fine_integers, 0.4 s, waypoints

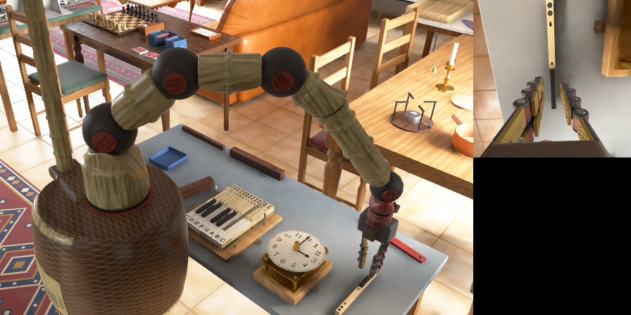R 554 -448 90, 0 0 -100, -15 99 0, 26. Base. Camera -385 -969 1095, 54 64 -54, 77 -64 2
55390,-44764,9050,-2294,31304,-31,2627,0,0,0

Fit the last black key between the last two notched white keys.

55473,-44641,3964,-2309,31290,-13,2625,12,1,1
